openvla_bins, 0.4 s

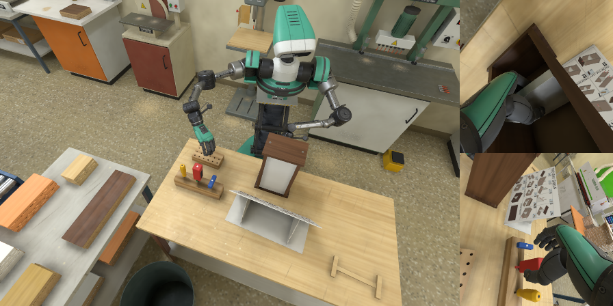R -122 -26 1179, -14 70 70, 71 56 -42, 57, tips 15 11 124, 21 83 125, 4 83 125, -12 83 122, -28 85 110. L 272 72 1259, -35 75 -57, 3 -60 -80, 14, tips 15 -31 125, 21 -60 126, 4 -60 126, -13 -59 122, -28 -62 110. Base. Camera 1209, 3 -60 -80

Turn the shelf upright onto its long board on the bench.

128 128 128 128 128 128 151 128 128 128 128 128 128 128 128 128 128 128 128 128 128 128 128 128 128 128 128 128 0 134 90 101 126 155 114 129 142 121 129 133 126 129 135 127 128 128 128
